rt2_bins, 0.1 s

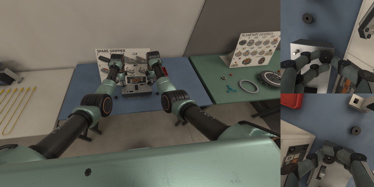R 641 -139 894, 0 0 -100, -91 -41 0, 7, tips 0 -14 144, 12 -1 140, -12 21 147. L 636 73 894, -1 -1 -100, 100 9 -1, 10, tips 0 16 144, 12 -21 147, -12 -2 141. Base. Camera 128 -11 1529, 54 -5 -84, -10 -100 0

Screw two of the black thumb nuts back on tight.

0 128 128 128 128 128 128 229 128 127 128 128 129 128 128 129 128 128 128 128 128 128 128 228 128 129 128 128 127 128 128 126 128 128 128 128
